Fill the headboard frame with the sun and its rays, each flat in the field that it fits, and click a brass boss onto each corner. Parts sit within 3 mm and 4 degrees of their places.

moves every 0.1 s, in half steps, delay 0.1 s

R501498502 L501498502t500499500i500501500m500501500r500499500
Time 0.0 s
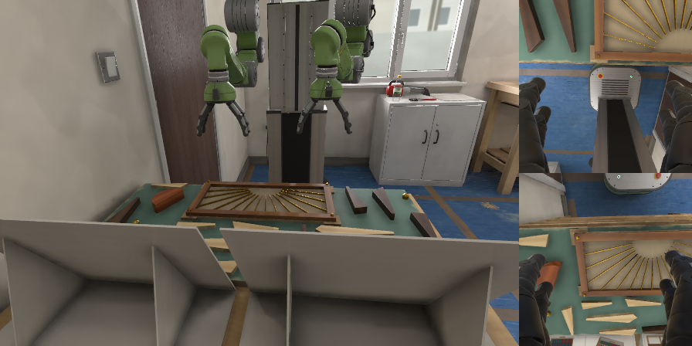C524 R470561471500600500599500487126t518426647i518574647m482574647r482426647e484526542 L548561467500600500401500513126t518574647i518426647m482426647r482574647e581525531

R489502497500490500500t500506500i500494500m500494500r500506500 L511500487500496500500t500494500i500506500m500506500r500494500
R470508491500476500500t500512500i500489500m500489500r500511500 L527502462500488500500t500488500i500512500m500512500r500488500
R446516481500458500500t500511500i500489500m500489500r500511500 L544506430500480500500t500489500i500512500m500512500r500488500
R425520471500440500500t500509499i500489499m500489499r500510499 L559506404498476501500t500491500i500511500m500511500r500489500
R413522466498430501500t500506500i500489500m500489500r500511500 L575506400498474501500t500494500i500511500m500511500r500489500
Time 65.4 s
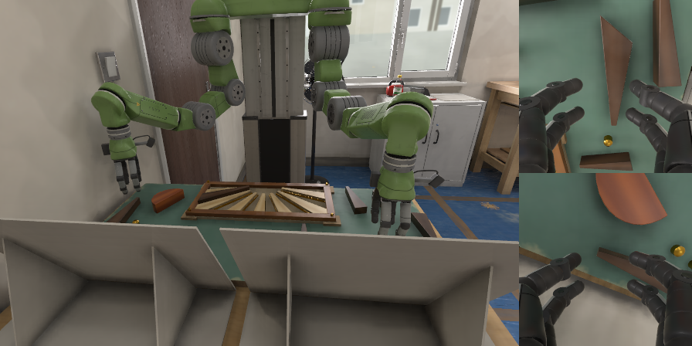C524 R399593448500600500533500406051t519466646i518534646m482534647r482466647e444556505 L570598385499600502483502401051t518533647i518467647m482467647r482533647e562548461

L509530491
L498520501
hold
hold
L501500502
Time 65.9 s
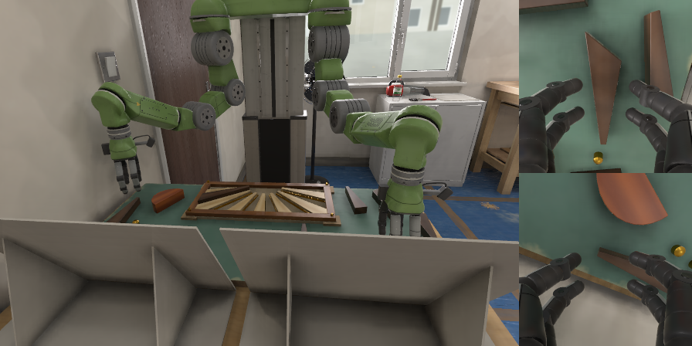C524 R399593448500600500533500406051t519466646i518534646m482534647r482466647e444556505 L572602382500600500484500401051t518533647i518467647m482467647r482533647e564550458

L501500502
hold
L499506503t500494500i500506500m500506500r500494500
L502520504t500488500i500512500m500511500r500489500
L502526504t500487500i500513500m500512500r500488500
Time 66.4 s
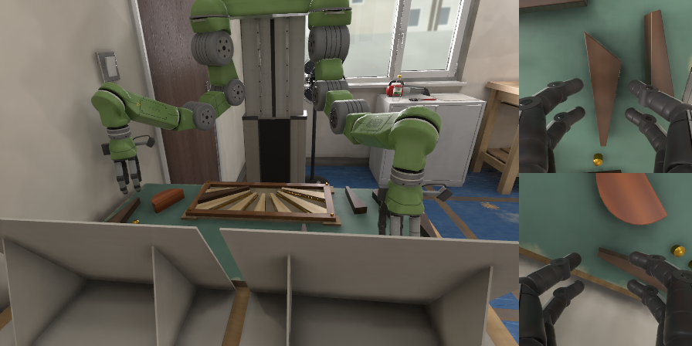C524 R399593448500600500533500406051t519466646i518534646m482534647r482466647e444556505 L572604382500600500484500401045t518530647i518469647m482470647r482530647e564550458

Lt500487499i500513499m500512500r500488500
Lt500487499i500513499m500512500r500488500
Lt500496499i500506498m500503499r500498499
Lt500492496i500514495m500508496r500493497
Lt500486493i500522490m500516492r500486493
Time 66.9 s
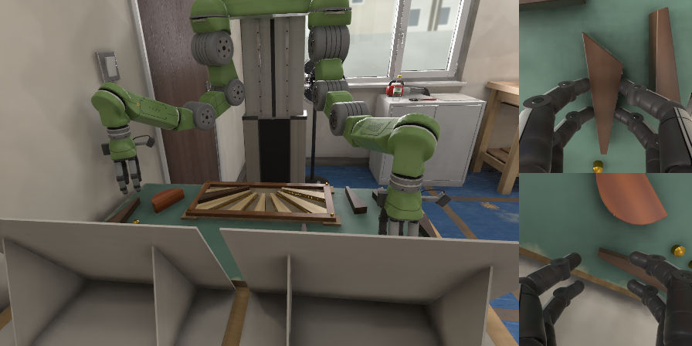C524 R399593448500600500533500406051t519466646i518534646m482534647r482466647e444556505 L573606382500600500484500401028t518521648i518477648m482481647r482518647e564552458

L501478502t500484493i500523490m500517492r500483492
L501440502i500522491m500515494r500484493
L491424512500502500500r500485494
L472446531500506500500
L447476554502512499500
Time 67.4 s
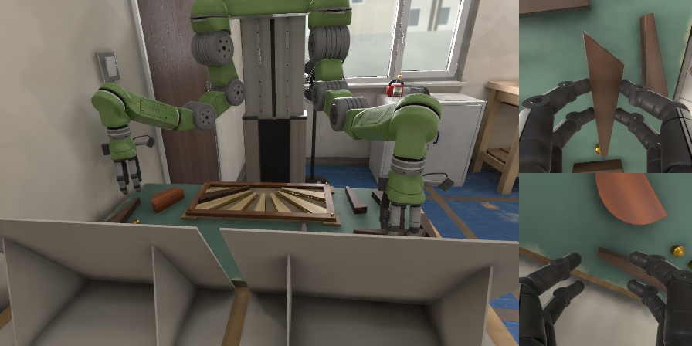C524 R399593448500600500533500406051t519466646i518534646m482534647r482466647e444556505 L571596383500600499483499401026t518520647i518479647m482482645r482517645e563548459

L429492571502520499500
L417498582503526501500
L413500587503530501500
L413500587503534501500
L413500587503540501500
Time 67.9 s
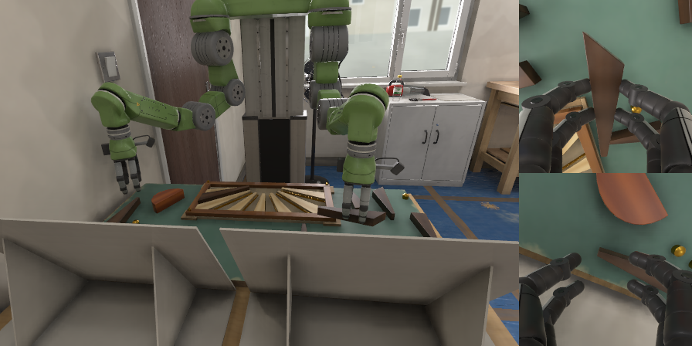C524 R399593448500600500533500406051t519466646i518534646m482534647r482466647e444556505 L552594401501600499463499407026t518520647i518479647m482483645r482517645e556552474

L413500587503546501500
L413500587503550501500
L414502588503554501500
L414500588501556502500
L422504579501552502500
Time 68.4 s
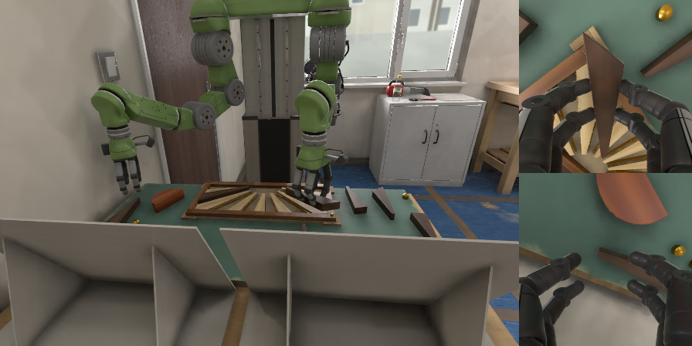C524 R399593448500600500533500406051t519466646i518534646m482534647r482466647e444556505 L530594423501600499428500430026t518520647i518479647m482483645r482517645e552553492

L437512564503544501500
L460516543503530501500
L482510521
L497502506501504502500
hold
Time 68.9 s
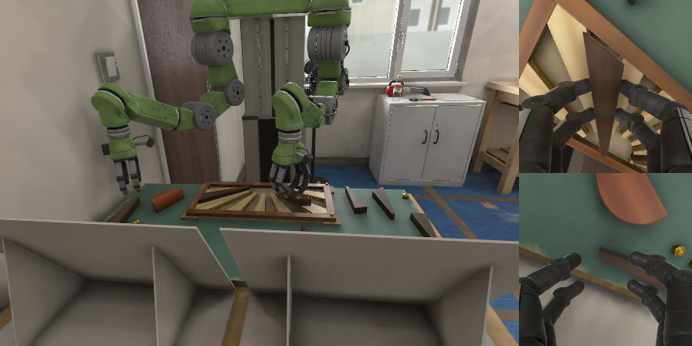C524 R399594448500600500533500406051t519466646i518534646m482534647r482466647e444556505 L519597434500600500412500452026t518520647i518479647m482483645r482517645e552554501

hold
L499518503
L499534503
L502532499
L504518495498502501500
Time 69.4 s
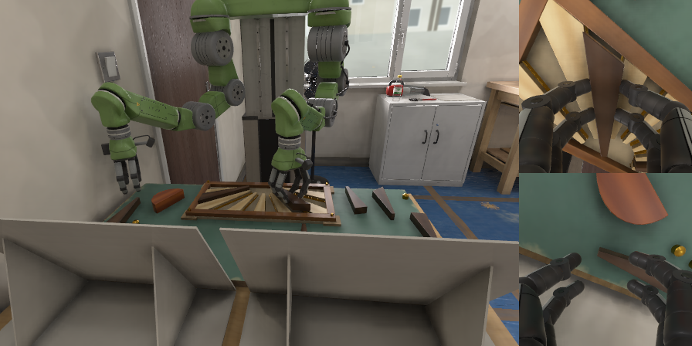C524 R399593448500600500533500406051t519466646i518534646m482534647r482466647e444556505 L518600434500600500412500452026t518520647i518479647m482483645r482517645e552556501

L504512495
L504510498
L503506501
hold
hold
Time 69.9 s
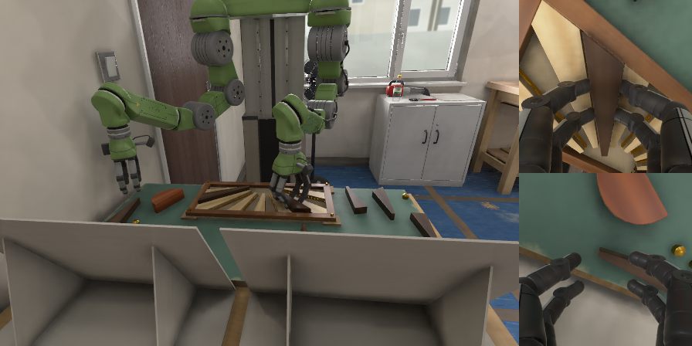C524 R399593448500600500533500406051t519466646i518534646m482534647r482466647e444556505 L519604433500600499412500453026t518520647i518479646m482483645r482517645e552558501

hold
L503504501t500492498i500512497m500507498r500493498
Lt500501500i500501500m500501500r500499500
Li500499500m500499500r500501500
L503506501t500502500i500498500m500498500r500501500
Lt500502500i500497501m500498500r500502500
L503498501t500503500i500497501m500497500r500502500
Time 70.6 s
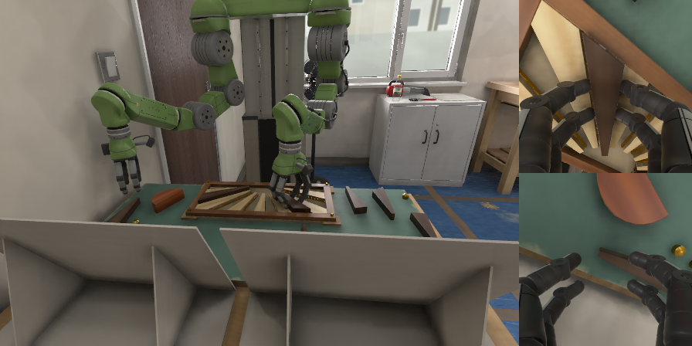C524 R399593448500600500533500406051t519466646i518534646m482534647r482466647e444556505 L519604433500600499412499453028t518522647i518478646m482481646r482519646e552558501

L504470503t500510500i500490501m500489501r500511500
L505444497500496500500i500489500
L519452480500484500500t500505500i500493500
L536480462503468501500i500499500r500504501
L557498437503448501500
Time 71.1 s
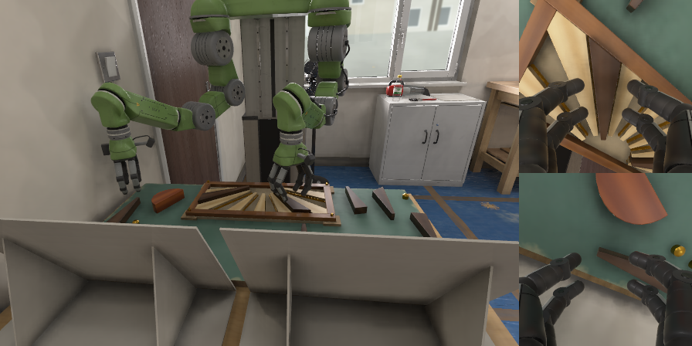C524 R399593448500600500533500406051t519466646i518534646m482534647r482466647e444556505 L520596431500600499414499449048t518531647i518468647m482471647r482529646e551554499

L572500415500436500500
L581498406499430498500
L582498407499432498500
L582498407497440499500
L582498407497448499500
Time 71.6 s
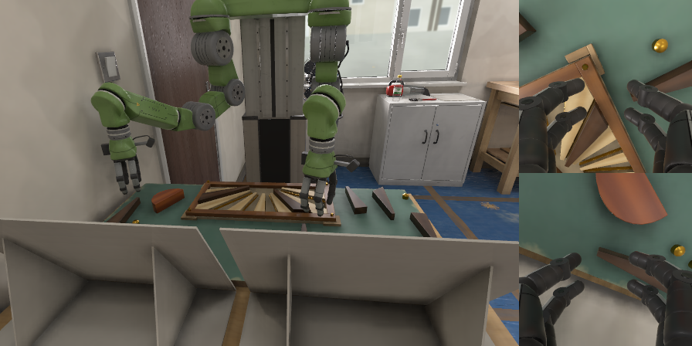C524 R399593448500600500533500406051t519466646i518534646m482534647r482466647e444556505 L537596411500600501452501412046t518531647i518469647m482470647r482531647e552554483

L580498408497452499500
L580498408497454499500
L581498406497460499500
L581498406497466499500
L579498407497470499500
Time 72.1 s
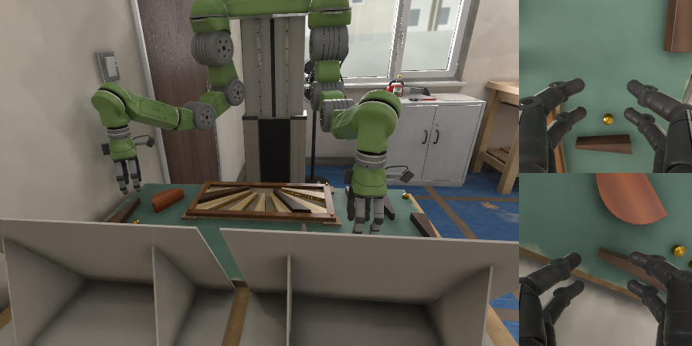C524 R399593448500600500533500406051t519466646i518534646m482534647r482466647e444556505 L558596387500600501492501400046t518531647i518469647m482470647r482531647e558550462

L576500410497472499500
L565508423495482498500
L549518444495490498500
L527528469
L508530489
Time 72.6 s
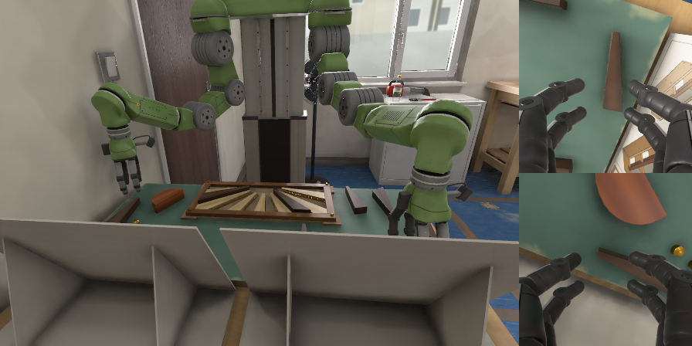C524 R399593448500600500533500406051t519466646i518534646m482534647r482466647e444556505 L576598366500600502512502401046t518531647i518469647m482470647r482531647e566539442

L498522501
hold
hold
hold
hold
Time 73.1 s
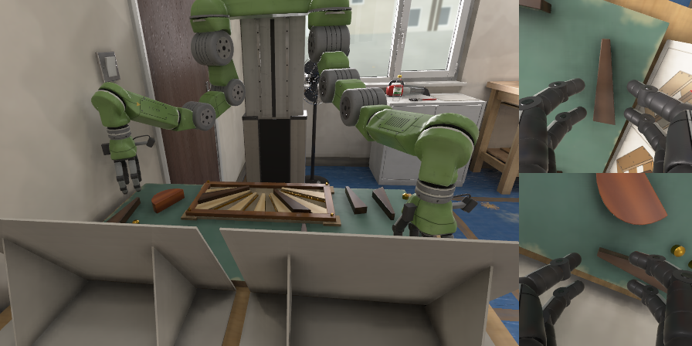C524 R399593448500600500533500406051t519466646i518534646m482534647r482466647e444556505 L577603365500600500512500401046t518531647i518469647m482470647r482531647e567540441

hold
L502514504t500494500i500506500m500506500r500494500
L503526505t500489500i500512500m500511500r500488500
L503522505t500488500i500513500m500512500r500487500
Lt500488500i500513500m500512500r500487500
Lt500494500i500506500m500506500r500494500
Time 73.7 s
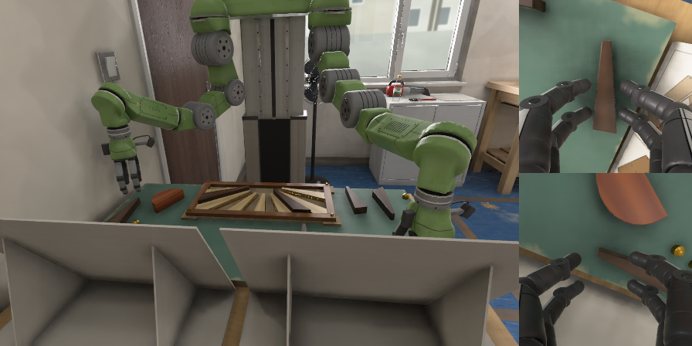C524 R399593448500600500533500406051t519466646i518534646m482534647r482466647e444556505 L577607365500600500512500401027t518521647i518479647m482478647r482522647e567541442

Lt500498498i500505497m500506497r500494497
Lt500495496i500510494m500513494r500487493
L499492503t500490494i500517491m500519491r500479490
L501458502t500490496i500515494r500480492
L498428505500498500500i500513495m500518493
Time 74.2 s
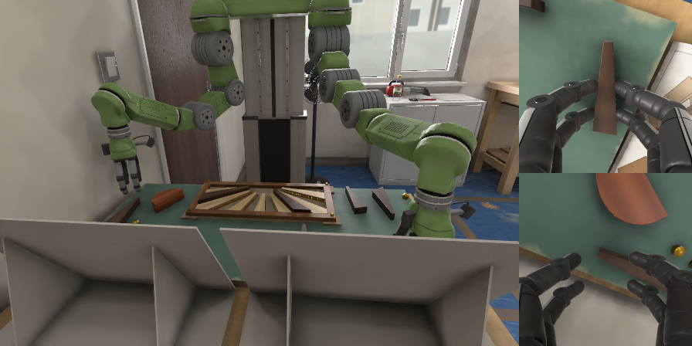C524 R399593448500600500533500406051t519466646i518534646m482534647r482466647e444556505 L577606365500600500512500401014t518516645i518486645m482482646r482519646e567541442

L482432521500482500500
L460462543500462500500
L435486565503442501500
L419496581503432501500
L412500589503428501500
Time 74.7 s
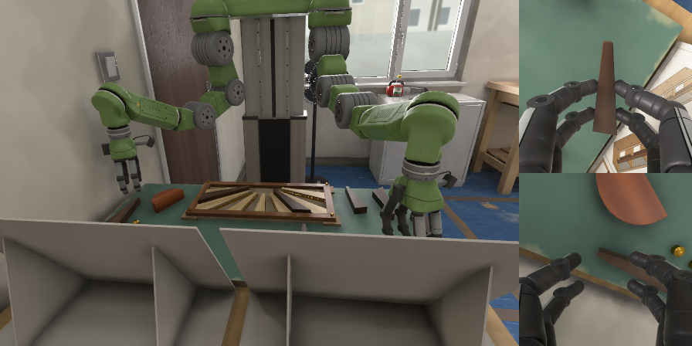C524 R399593448500600500533500406051t519466646i518534646m482534647r482466647e444556505 L570594372500600499535499406014t518515645i518486645m482482646r482519646e563545448

L410500590503428501500
L411500587503434501500
L411502587503438501500
L411502587503442501500
L411500587504446503500
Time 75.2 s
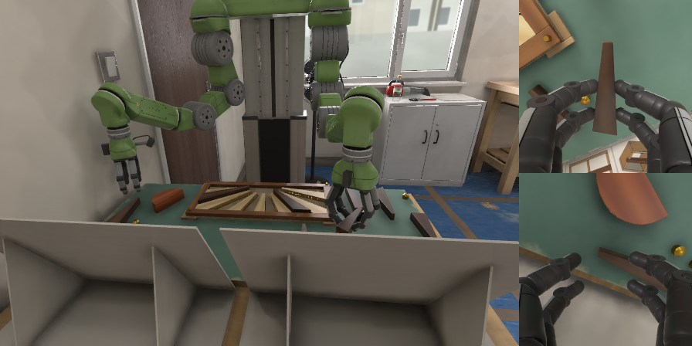C524 R399593448500600500533500406051t519466646i518534646m482534647r482466647e444556505 L548594393500600499582499442014t518515645i518486645m482482646r482519646e553557467

L412500589504450503500
L412500589503454501500
L412500589503458501500
L411500587503462501500
L411500587503466501500
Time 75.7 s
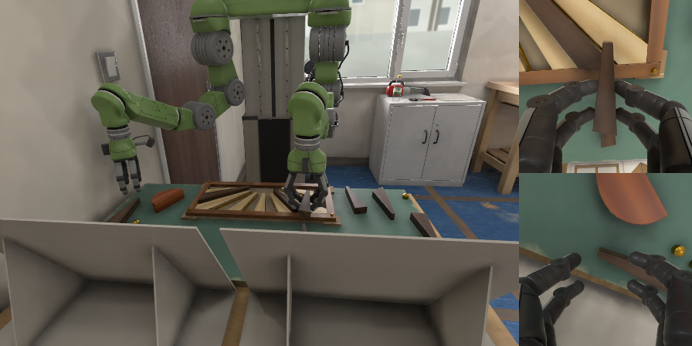C524 R399593448500600500533500406051t519466646i518534646m482534647r482466647e444556505 L525594415501600499598499481014t518515645i518486645m482482646r482519646e548560484

L415502586503470501500
L428510573501474502500
L447516557501480502500
L473512533
L492506514
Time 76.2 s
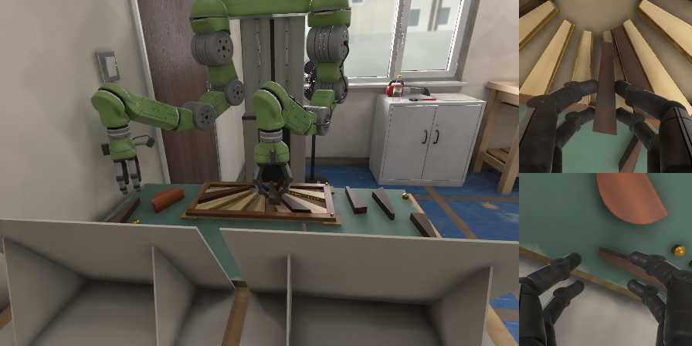C524 R399594448500600500533500406051t519466646i518534646m482534647r482466647e444556505 L505596434501600499600499506014t518515645i518486645m482482646r482519646e545562494

hold
L501498502501500502500
L501500502
L501516506
L501532506498498501500e506518511
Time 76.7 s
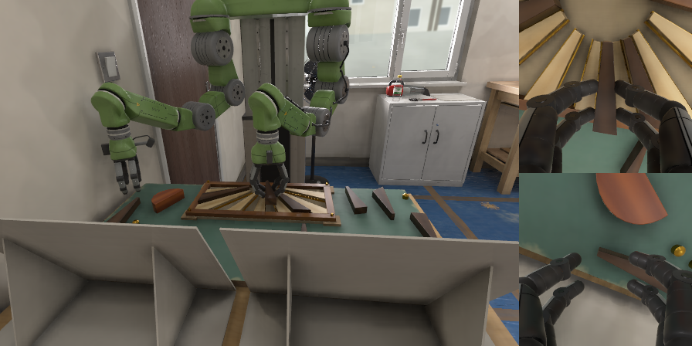C524 R399593448500600500533500406051t519466646i518534646m482534647r482466647e444556505 L504597435500600500600500508014t518515645i518486645m482482646r482519646e545562494

L501532502
L501520497
L503512496
L503508496e499500498
L502506499e500498500
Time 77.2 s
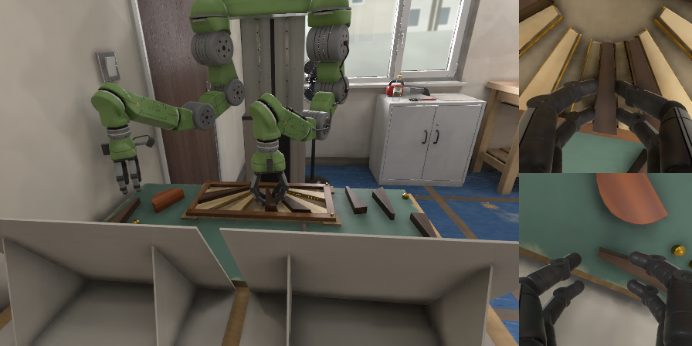C524 R399593448500600500533500406051t519466646i518534646m482534647r482466647e444556505 L504603435500600499600500508014t518515645i518486645m482482646r482519646e546566495

Le500498500
hold
hold
R500498500500496500500 L502502504500500500500t500496499i500506498m500509497r500490497
R500498500500490500500 Lt500501500i500501500m500501500r500499500
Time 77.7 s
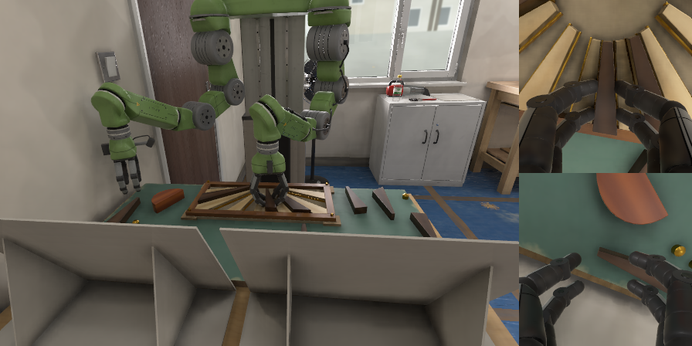C524 R399593448500600500533500406051t519466646i518534646m482534647r482466647e444556505 L504604435500600499600500508014t518515645i518485645m482482646r482518646e546566496

R498498501500488500500 Li500499500m500499500r500501500
R499498503498488501500 Lt500501500i500499500m500499500r500502500
Re501490502 L503502501t500502500i500498500m500498500r500502500e501492502
Re501498502 L503496501t500503500i500497500m500497500r500503500e501484502
R503498501500500500500 L503470501t500508500i500491500m500493500r500507500
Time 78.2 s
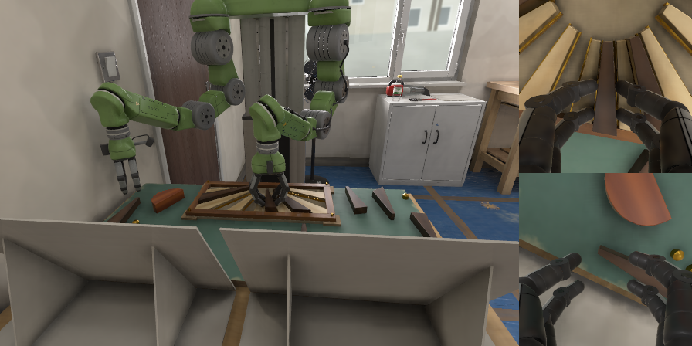C524 R398593448500600500541500409051t519466646i518534646m482534647r482466647e444555505 L504604435500600499600500508019t518518645i518483645m482479646r482520646e546565496

L506442499t500507501i500492501r500507501
L527452487m500497501r500504501
L555478472502502499500t500502501i500497501
L586496453502504499500
L609500440502504499500t500501500i500499500
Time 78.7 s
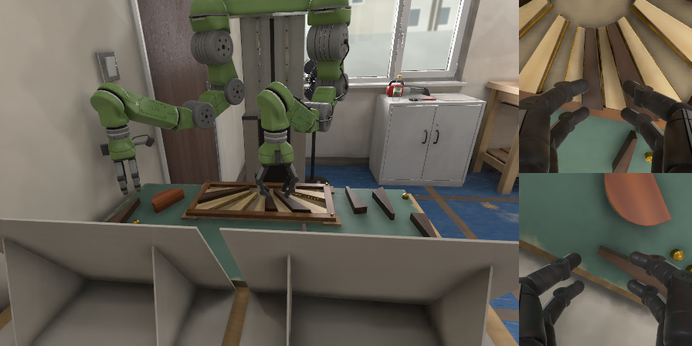C524 R398593448500600500541500409051t519466646i518534646m482534647r482466647e444555505 L511595431500600500600500507035t518525646i518475646m482474647r482527647e547559495

L619500435500506500500
L623500437500506500500
L625500450499506498500
L631500465499506498500
L635498476497508499500
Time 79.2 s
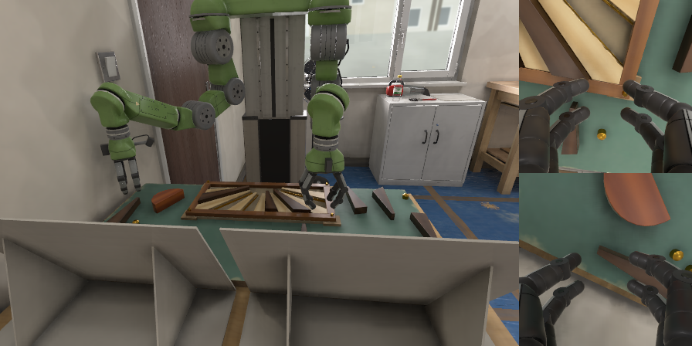C524 R398593448500600500541500409051t519466646i518534646m482534647r482466647e444555505 L541596416499600501600501503036t518526646i518474646m482474647r482527647e553556489

L636498482497508499500
L637498484498508496500
L635500483498508496500
L613502486499508498500
L586506490499506498500
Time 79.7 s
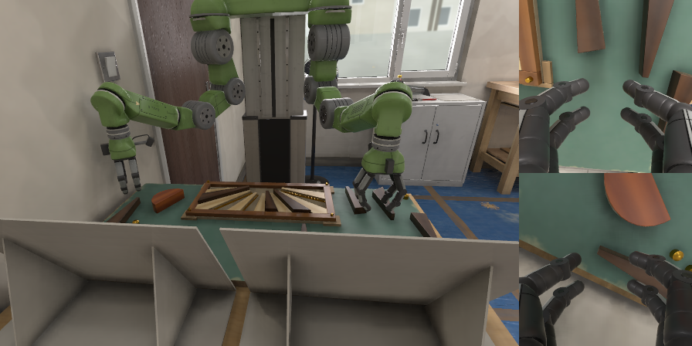C524 R399593448500600500541500409051t519466646i518534646m482534647r482466647e444555505 L576596412499600500600501496036t518526646i518474646m482474647r482527647e562554485

L547504495
hold
L501498502499502498500
hold
hold
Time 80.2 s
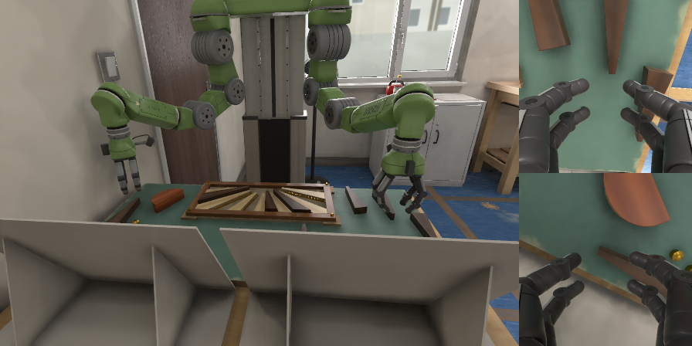C524 R399593448500600500541500409051t519466646i518534646m482534647r482466647e444555505 L584597410499600500600501493036t518526646i518474646m482474647r482527647e565553483

hold
hold
hold
R503498501
hold
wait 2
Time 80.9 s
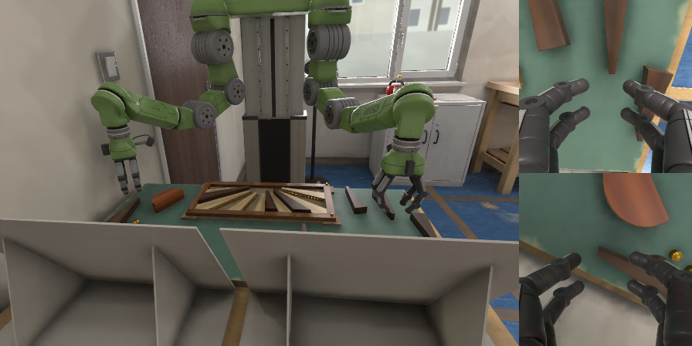C524 R399593447500600500541500409051t519466646i518534646m482534647r482466647e444555505 L584597410500600500600500493036t518526646i518474646m482474647r482527647e565554483

B496500500
B484500500
L500498504 B467501500
R501496511 B453501500
B448501500
B451501500
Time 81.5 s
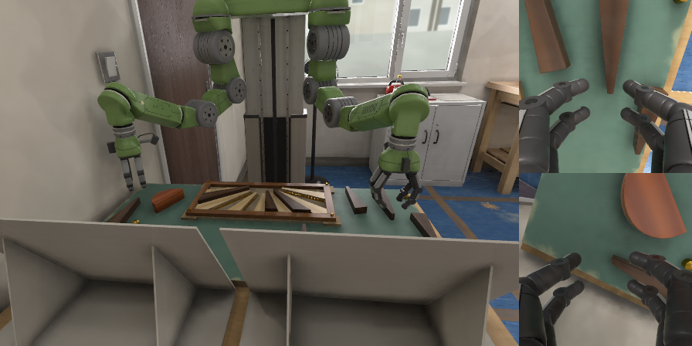C524 R400594457500600500541500409051t519466646i518534646m482534647r482466647e446555517 L585597420500600501600500493036t518526646i518474646m482474647r482527647e567554495

B463501500
B480500500
hold
hold
hold
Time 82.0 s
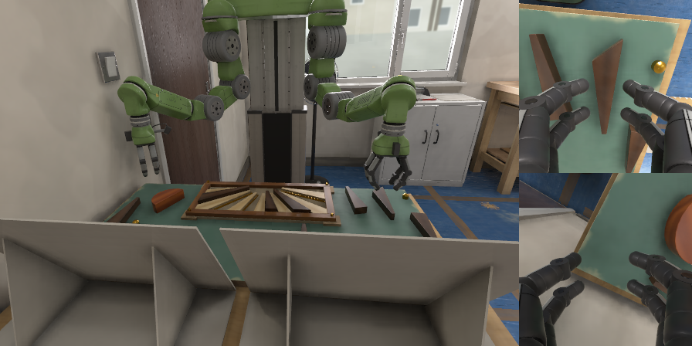C524 R403593475500600499541499409051t519466646i518534646m482534647r482466647e447555532 L588596438499600499600500493036t518526646i518474646m482474647r482527647e569554509

hold
hold
hold
hold
hold
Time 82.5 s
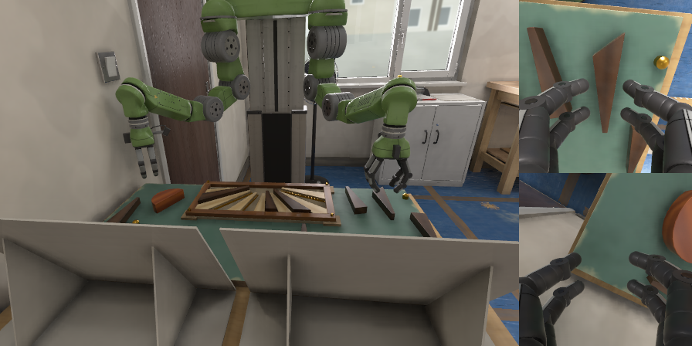C524 R403593474500600499541499409051t519466646i518534646m482534647r482466647e448555532 L588597437500600500600500493036t518526646i518474646m482474647r482527647e569554509

hold
hold
L500524504t500502500i500498500m500498500r500502500
L501546506
L500550504
